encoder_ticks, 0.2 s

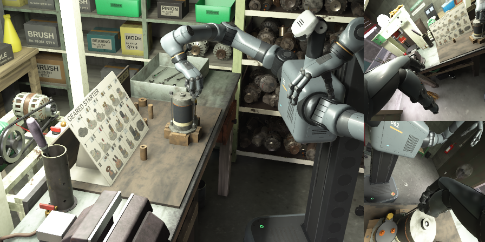R joints 95 63 -66 93 144 -90 -69, 493 -80 1025, -2 3 -100, -61 79 4, 5, tips 16 37 124, 24 57 125, 6 59 125, -13 40 59. L joints -65 83 136 114 125 -115 25, 208 422 1249, 0 1 -100, -100 0 0, 96, tips 17 13 122, 29 -106 123, 6 -107 125, -18 -107 121. Torso joints 515. Base. Camera 675 1584 1848, -7 -87 -49, -100 8 -1
3125,2761,1296,3107,3688,1020,1262,5,16,37,124,24,57,125,6,59,125,-13,40,59,1303,2995,3598,3347,3476,736,2328,96,17,13,122,29,-106,123,6,-107,125,-18,-107,121,515,0,0,2048

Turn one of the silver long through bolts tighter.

3129,2817,1284,3173,3674,1116,1369,0,19,55,117,23,48,121,6,50,121,-13,41,57,1303,2994,3598,3347,3476,736,2327,96,17,13,122,29,-106,123,6,-107,125,-18,-107,121,515,0,0,2048
